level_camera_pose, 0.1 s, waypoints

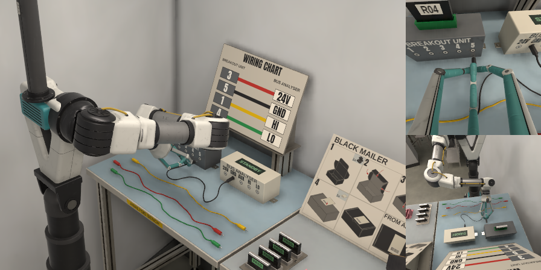R -48 1231 1942, 56 71 43, 25 35 -90, 13, tips 0 -5 197, 8 8 197, 20 -11 176. Camera 2122, 1 49 87, 100 -1 0
R488808735556571543525535410013t500500500i500500500m500500500

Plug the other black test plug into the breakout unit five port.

R488808736558568545526536411000t500504499i495495498m500500501
